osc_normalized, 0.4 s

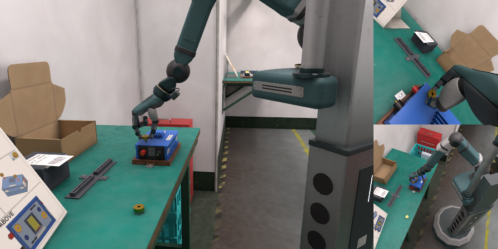R 330 473 90, 1 0 -100, 51 86 0, 10, tips 17 28 125, 16 63 126, 7 45 63. Base. Camera -556 841 376, 83 -50 -26, -52 -86 -1

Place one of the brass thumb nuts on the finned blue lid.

[-0.004, -0.001, -0.030, -0.002, 0.006, -0.007, 1.00, 0.000, 0.000, 0.000, 0.000, 0.000, 0.000, 0.000, 0.000, 0.000, 0.000, 0.000, 0.000]
